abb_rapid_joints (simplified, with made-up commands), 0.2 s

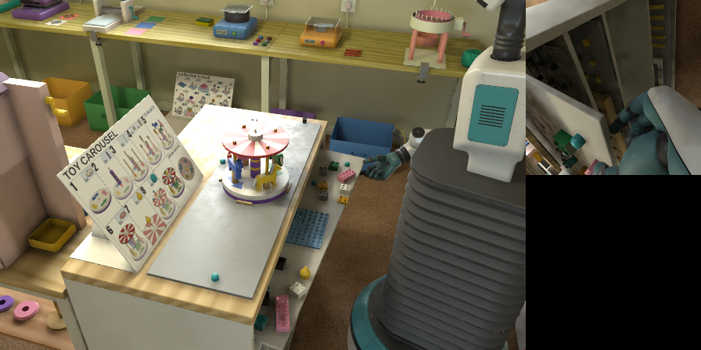R joints -18 21 109 81 -43 92, 384 -151 689, 53 82 22, 32 4 -95, 22, tips 15 21 124, 15 73 126, 6 43 74, -10 40 66, -21 40 59. Torso joints 264. Base. Camera -46 1237 1652, 43 -69 -58, -85 -53 0
MoveAbsJ [-18.1,21.0,109.4,80.6,-42.8,92.2], v10, fine, tool0;
g_MoveTo 22.1;
Set_thumb [14.8,20.9,124.1];
Set_index [14.9,72.9,125.5];
Set_middle [6.3,43.1,73.6];
Set_ring [-10.1,40.2,66.1];
Set_little [-21.2,39.6,59.3];
Set_torso [263.6];
Set_base [0.0,0.0,0.0];

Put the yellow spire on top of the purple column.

MoveAbsJ [-22.1,23.7,111.4,84.3,-40.2,90.0], v150, fine, tool0;
Set_thumb [15.2,20.9,124.1];
Set_index [14.7,72.7,125.5];
Set_middle [6.3,43.2,73.8];
Set_ring [-10.2,39.9,66.2];
Set_little [-20.9,39.6,59.4];
Set_base [0.1,0.2,0.0];
